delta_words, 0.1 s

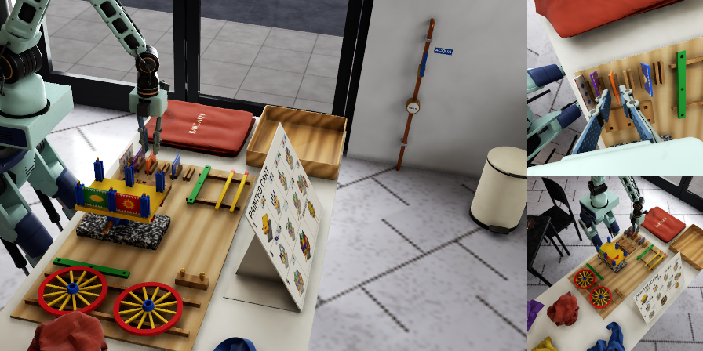R -275 977 1532, 0 100 0, 98 0 -20, 22. Base. Camera 1070, 4 57 82, 100 -7 0

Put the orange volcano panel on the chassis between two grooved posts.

R down 2 B500500500
